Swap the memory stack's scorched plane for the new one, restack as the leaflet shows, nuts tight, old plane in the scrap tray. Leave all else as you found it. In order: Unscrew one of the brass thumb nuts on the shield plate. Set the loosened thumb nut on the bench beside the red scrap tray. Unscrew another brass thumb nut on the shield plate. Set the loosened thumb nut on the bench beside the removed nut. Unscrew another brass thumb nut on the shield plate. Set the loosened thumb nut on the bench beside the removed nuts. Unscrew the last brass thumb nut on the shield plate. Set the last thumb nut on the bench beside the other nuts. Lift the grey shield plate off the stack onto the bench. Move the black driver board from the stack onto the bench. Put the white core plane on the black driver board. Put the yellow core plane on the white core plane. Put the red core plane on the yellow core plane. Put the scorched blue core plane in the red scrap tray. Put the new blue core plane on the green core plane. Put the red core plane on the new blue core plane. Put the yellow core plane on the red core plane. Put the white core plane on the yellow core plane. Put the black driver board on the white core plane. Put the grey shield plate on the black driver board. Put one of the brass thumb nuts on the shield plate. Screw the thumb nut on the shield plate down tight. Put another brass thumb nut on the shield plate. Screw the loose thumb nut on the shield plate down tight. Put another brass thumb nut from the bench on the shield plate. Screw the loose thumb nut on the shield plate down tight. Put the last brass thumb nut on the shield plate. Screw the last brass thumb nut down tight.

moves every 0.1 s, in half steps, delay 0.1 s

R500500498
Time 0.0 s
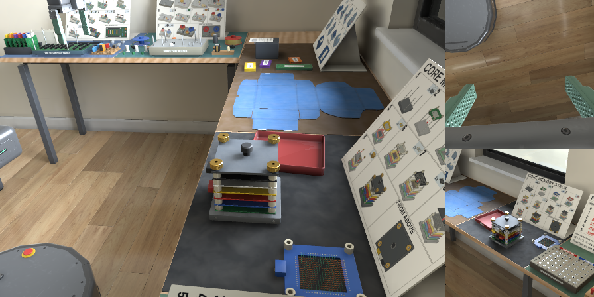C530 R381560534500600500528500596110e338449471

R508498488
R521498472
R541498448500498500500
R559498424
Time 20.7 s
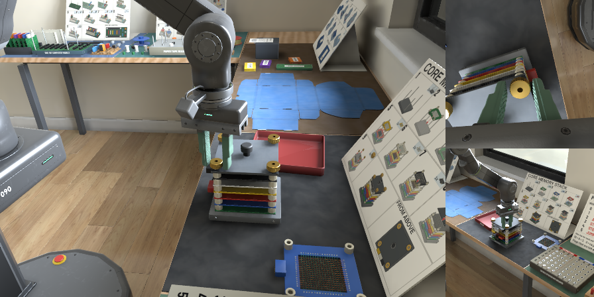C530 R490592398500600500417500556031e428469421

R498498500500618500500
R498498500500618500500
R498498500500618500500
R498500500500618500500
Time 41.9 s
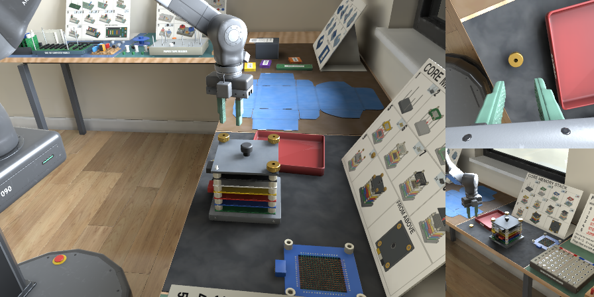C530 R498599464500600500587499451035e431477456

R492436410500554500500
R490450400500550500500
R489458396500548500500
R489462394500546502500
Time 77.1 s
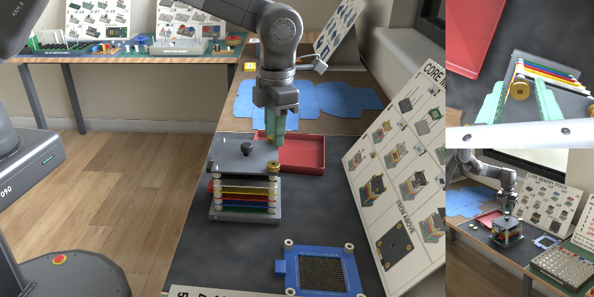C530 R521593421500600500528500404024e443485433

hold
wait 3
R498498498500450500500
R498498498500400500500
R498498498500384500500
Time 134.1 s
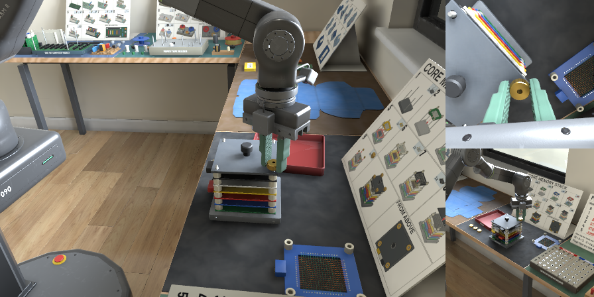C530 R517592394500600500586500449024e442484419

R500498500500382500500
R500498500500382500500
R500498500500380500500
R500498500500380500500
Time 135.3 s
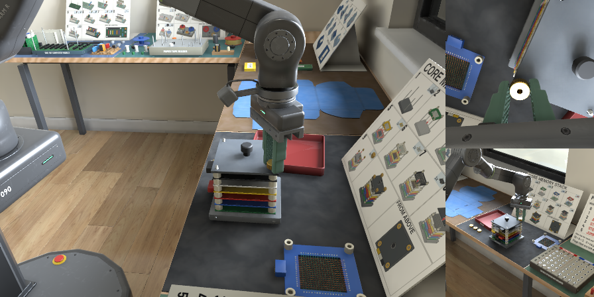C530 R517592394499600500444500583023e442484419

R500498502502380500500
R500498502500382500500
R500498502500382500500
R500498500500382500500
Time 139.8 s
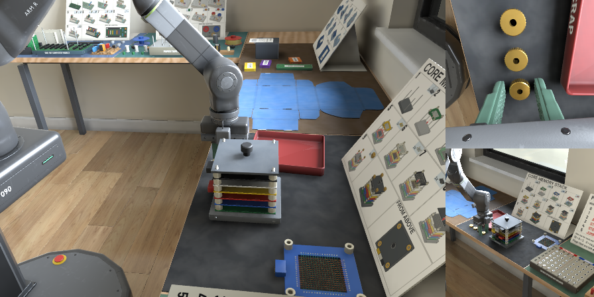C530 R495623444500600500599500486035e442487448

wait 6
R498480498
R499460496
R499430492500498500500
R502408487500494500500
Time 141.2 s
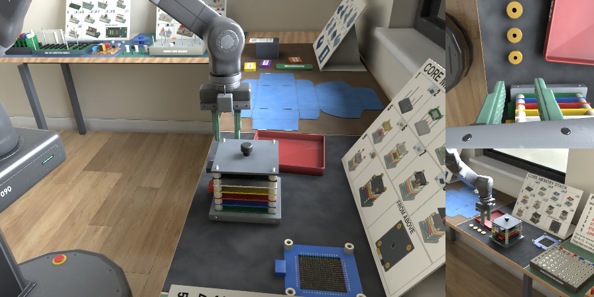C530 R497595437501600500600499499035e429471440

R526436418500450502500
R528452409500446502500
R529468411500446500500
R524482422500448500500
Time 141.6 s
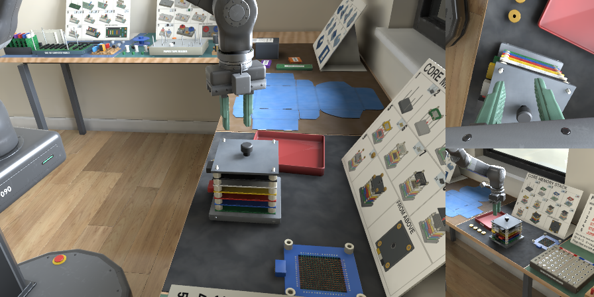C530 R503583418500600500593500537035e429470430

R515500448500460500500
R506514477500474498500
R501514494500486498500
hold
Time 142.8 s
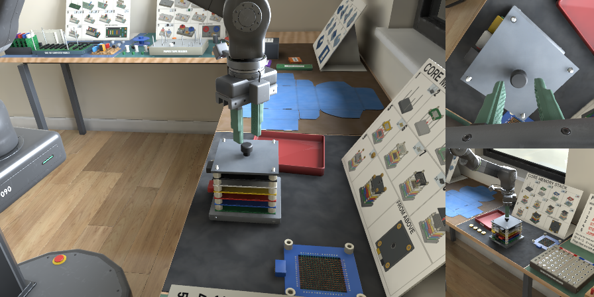C530 R506584409500600500580499561035e431472427

R496534503
R498530500
R498518498
hold
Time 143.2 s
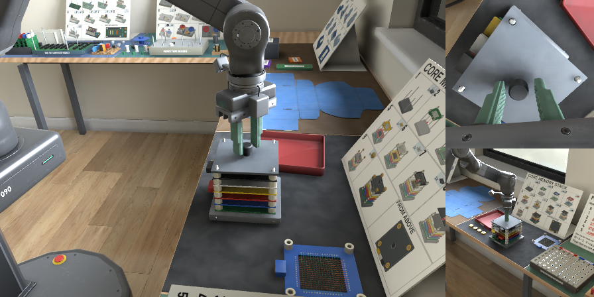C530 R506591410500600500580500561035e434475427

hold
R498498500500500500465
hold
hold
hold
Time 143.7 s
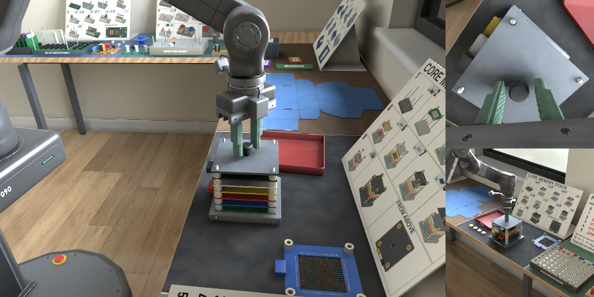C530 R506591409500600500580500561029e435475427

hold
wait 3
R498484498
R498470498
R502456498
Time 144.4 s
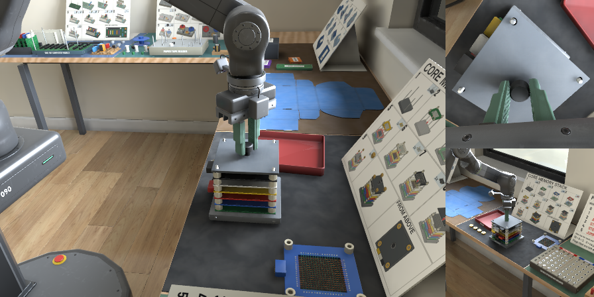C530 R505590409500600500580500561023e433474427

R511452496
R542464484
R572482471
R593494463
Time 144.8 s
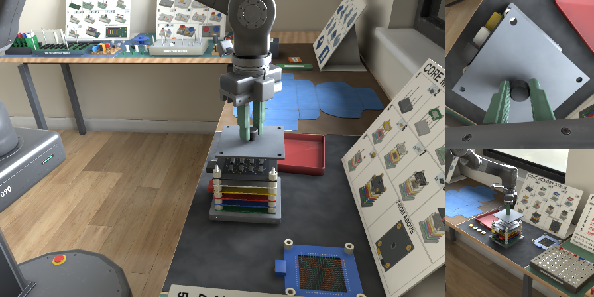C530 R510582408500600500580500561023e433474426

R600500459
R598516460
R591536463
R570564473
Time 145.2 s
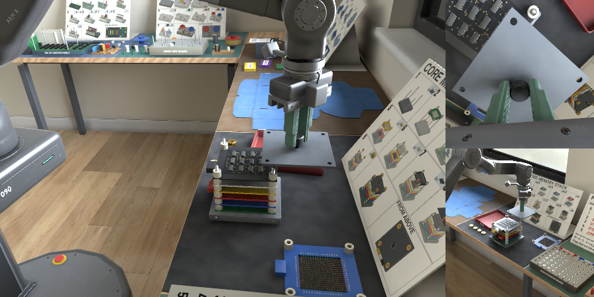C530 R531583399499600501580500561023e447491421

R547590481
R523604492
R506608497
R500594500
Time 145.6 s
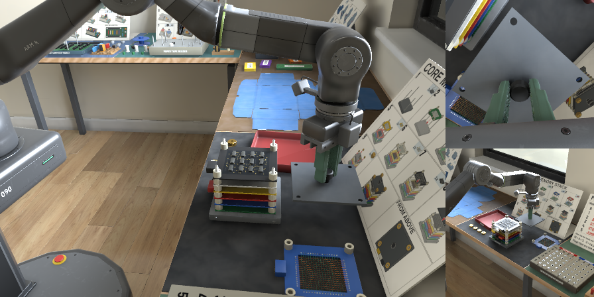C530 R542602394499600500580500560023e458513418

R498574500
R498546500
R496526501500498500513
R498510500
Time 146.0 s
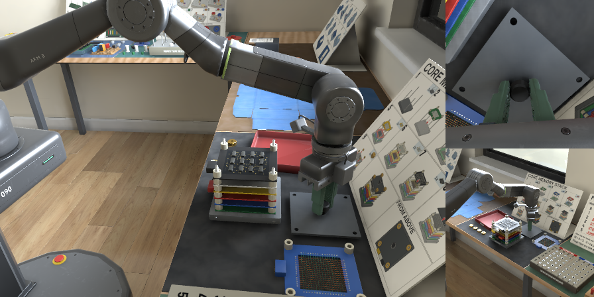C530 R543620394500600500580500561023e461523418

hold
hold
hold
hold
R498482500
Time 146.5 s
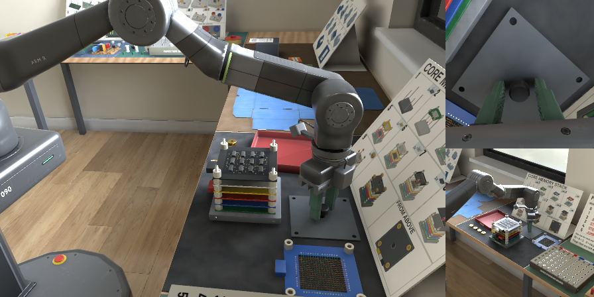C530 R543621394500600500579500561036e461524418

R496464501
R496444501500492498503
R492430501500484498500
R476410502500474500500
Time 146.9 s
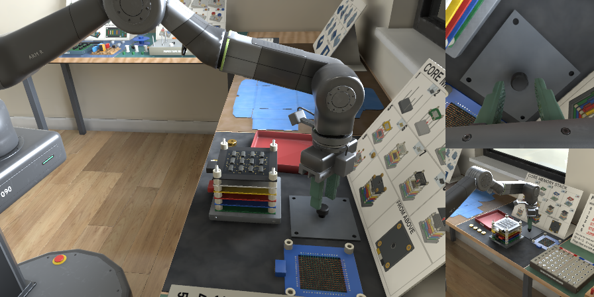C530 R542612394501600500576499564036e460519418

R456396506500464502500
R431404511500460500500
R411424516500460500500
R394450519500462500500
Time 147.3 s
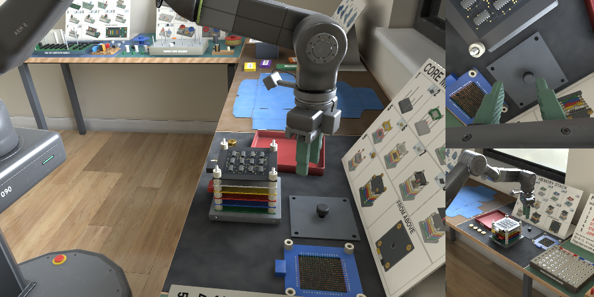C530 R528590397501600500553499584039e447491420

R384472519500464502500
R379488518500468502500
R380498520500470500500
R382502520500472500500
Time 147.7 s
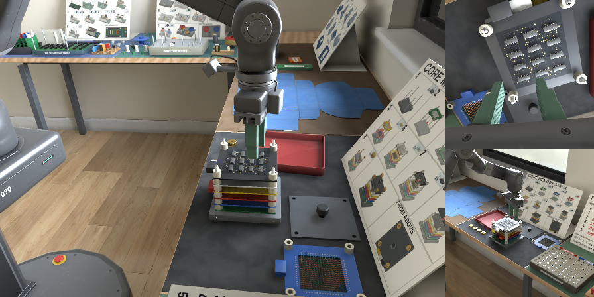C530 R503587402501600500530499595039e431472423

R391504518498474502500
R427514511498478502500
R463524507500484502500
R486518503
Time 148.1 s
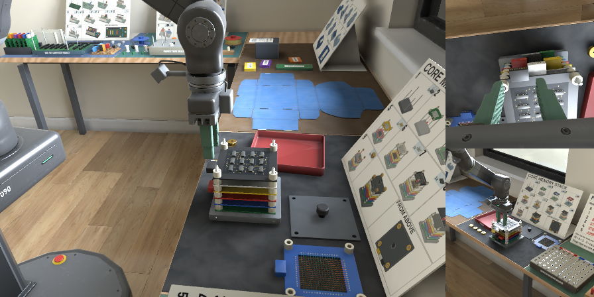C530 R487590405500600500514500599039e424466425

R494506501500498500500
hold
hold
R500512498
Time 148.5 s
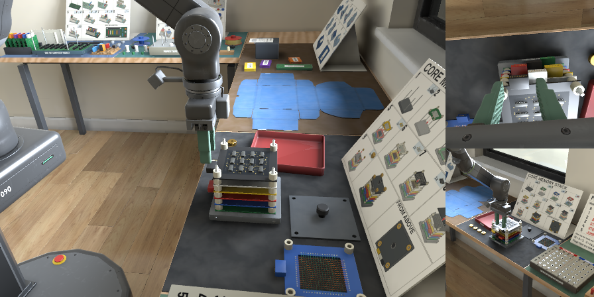C530 R486591405500600500513500599039e424466425

R498528498
R498534498
R498530498
R498516500
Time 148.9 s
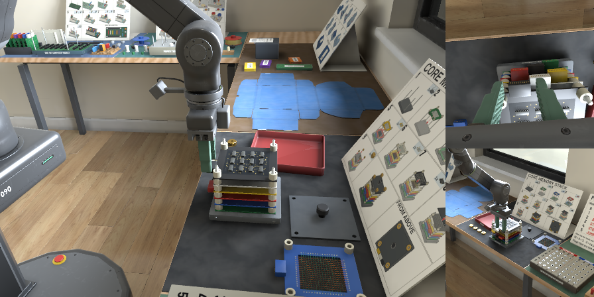C530 R486597405500600500513500599039e428469424

hold
R498500500
R498500498500500500461
hold
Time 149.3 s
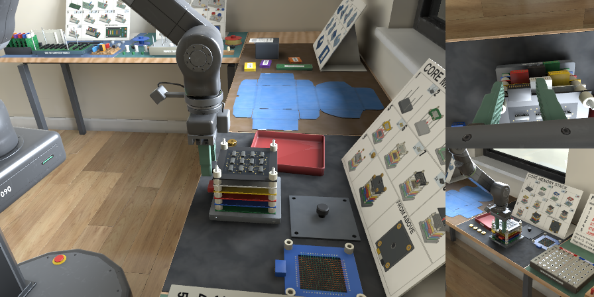C530 R486598405500600500513500599039e428469424

R498498500
hold
hold
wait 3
R500490500
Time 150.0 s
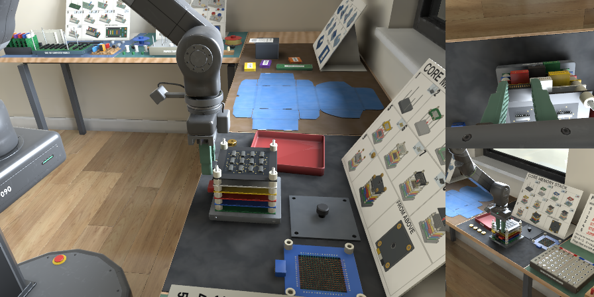C530 R486598405500600500513500599027e428469424

R502480500
R502468500
R502460500
R500460500
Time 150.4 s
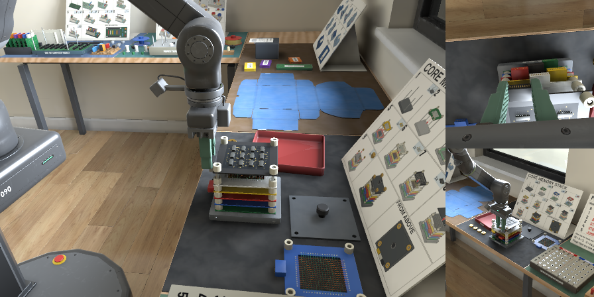C530 R486594405499600500513500599027e427468424

R500468500
R498482500
hold
hold
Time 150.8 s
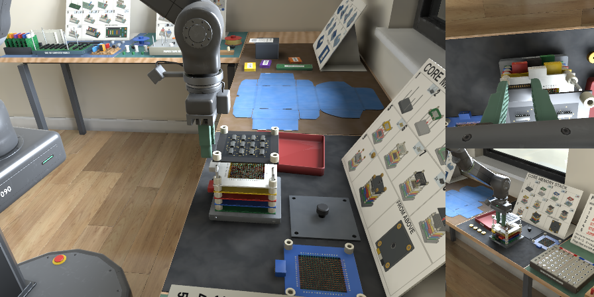C530 R486588405500600500513500599027e423465425

R497484492
R492472481
R479476453
R468488425
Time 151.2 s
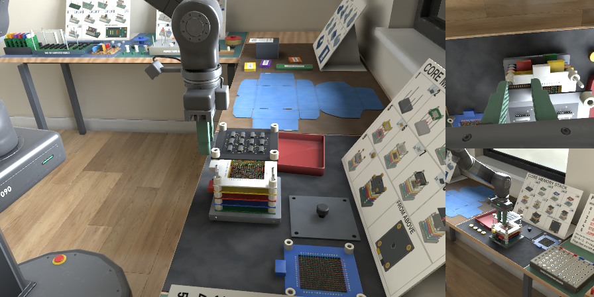C530 R484585400500600500513500599027e420463422

R460496406
R459502400
R460522404
R464546413
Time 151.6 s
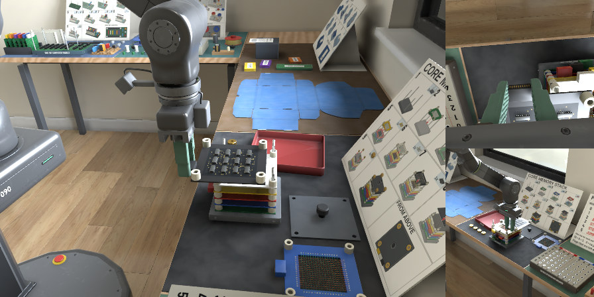C530 R476586379500600500513500599027e418463411

R474572436500502500500
R483592460
R491604481
R495602495498500498500
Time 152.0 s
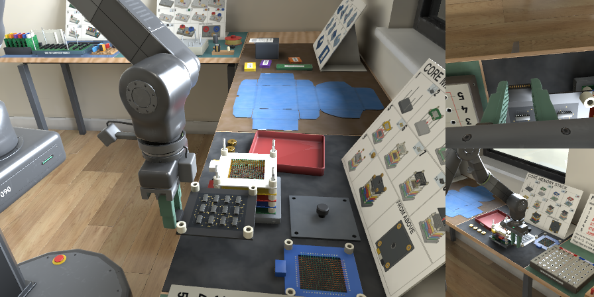C530 R472606369500600501514499599027e428473402

R498588502
R498568502
R498544502
R498524500500500500511
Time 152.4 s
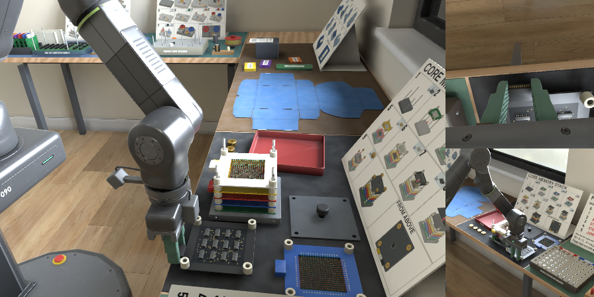C530 R471622369500600500514500599027e436483399

R500510500
hold
hold
hold
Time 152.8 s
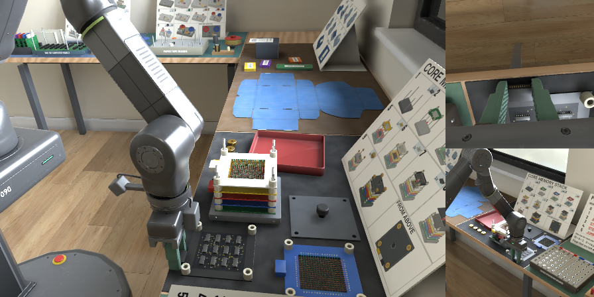C530 R472623368500600500514500599038e437484399

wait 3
R498482502
R499464506
R498444523
R498434545
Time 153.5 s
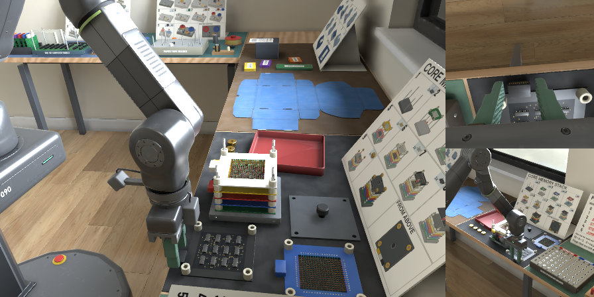C530 R472618370500600500514500599038e433479401

R502434569
R510444586
R519448592
R527448593
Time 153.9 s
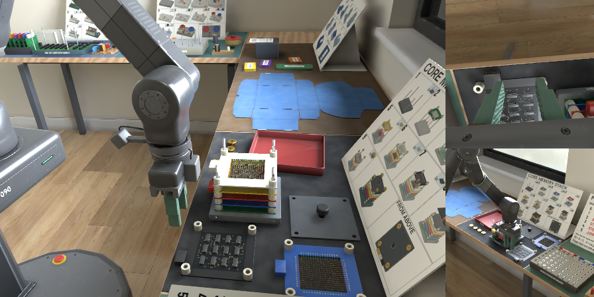C530 R473605385500600500514500599038e427469414

R533450590502498500500
R538452585
R542458574
R538468562
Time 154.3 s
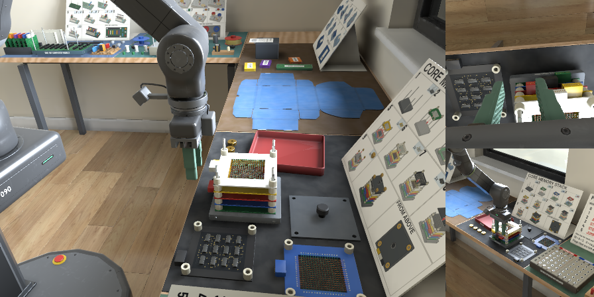C530 R482594404500600500513500599038e424466425

R526492540
R511510518
R503512506
hold
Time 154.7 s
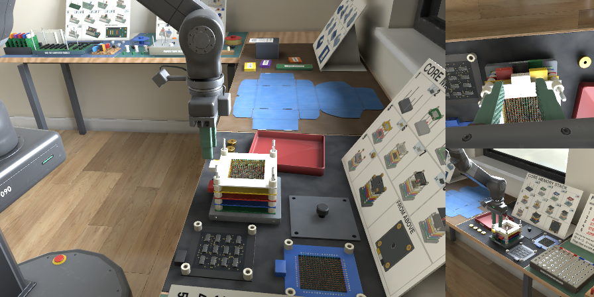C530 R487593412500600500513500599038e426467428

hold
hold
R498516498
R500534498
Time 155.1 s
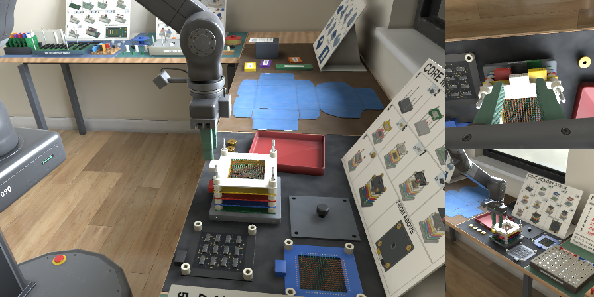C530 R487595412500600500513500599038e426468428

R500540498
R498534500
R498518500
R498504500
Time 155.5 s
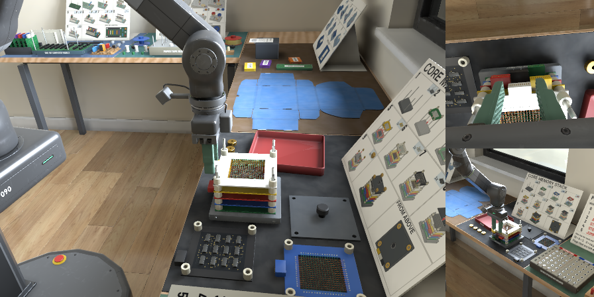C530 R487602412500600500513500599038e430471428

hold
R498500498500500500462
hold
R498498500
hold
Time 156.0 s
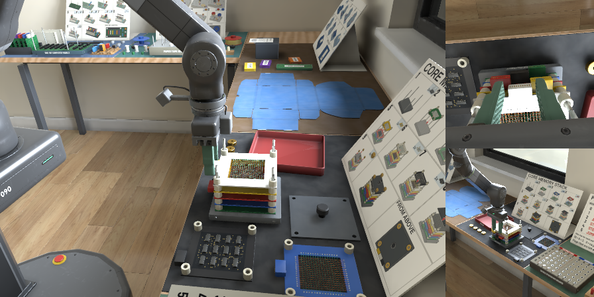C530 R487602412500600500513500599032e431472428

hold
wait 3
R500486498
R502472500
R500456500
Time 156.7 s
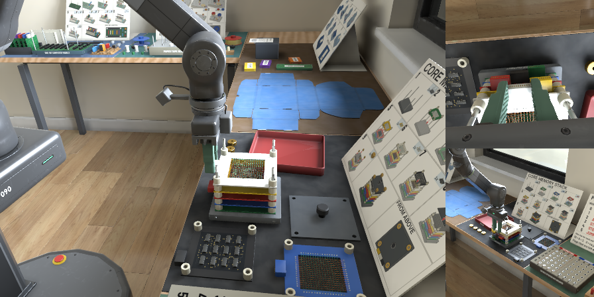C530 R487601412500600500513500599027e430471428

R500446500500500498500
R500448500
R500458500
R500476500
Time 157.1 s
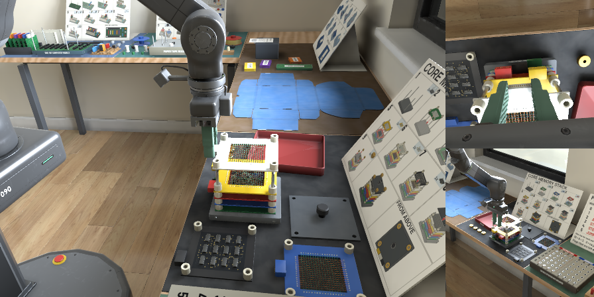C530 R487590412500600500513500599027e424465428

hold
R498498500
hold
R498496498
R495484493
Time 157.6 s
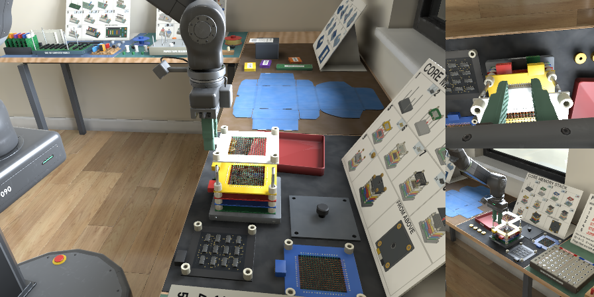C530 R487588412500600500513500599027e423465428

R491474483
R482478455
R470486426
R463492409
